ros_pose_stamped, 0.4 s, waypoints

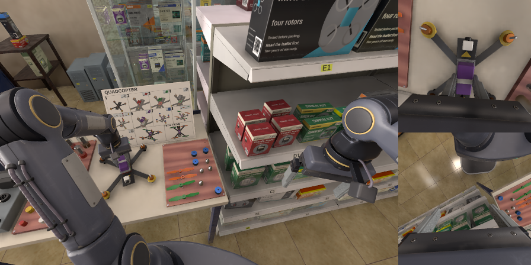R 307 -204 305, 0 0 -100, 0 100 0, 110. L 398 441 72, 0 0 -100, -60 80 0, 33. Base. Camera 51 19 701, 68 16 -72, 23 -97 0
right_pose: {position: {x: 0.3074, y: -0.2044, z: 0.3047}, orientation: {x: 0.000, y: -1.000, z: 0.000, w: 0.001}}
right_gripper: {position: 0.1100}
left_pose: {position: {x: 0.3976, y: 0.4410, z: 0.0716}, orientation: {x: 0.315, y: -0.949, z: -0.001, w: 0.001}}
left_gripper: {position: 0.0332}
base: {forward: 0.0000, left: 0.0000, turn_left: 0.000}

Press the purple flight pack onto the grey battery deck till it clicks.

right_pose: {position: {x: 0.3062, y: -0.2054, z: 0.3049}, orientation: {x: 0.000, y: -1.000, z: 0.000, w: 0.001}}
left_pose: {position: {x: 0.3969, y: 0.4405, z: 0.0601}, orientation: {x: 0.315, y: -0.949, z: -0.001, w: 0.001}}
left_gripper: {position: 0.0005}
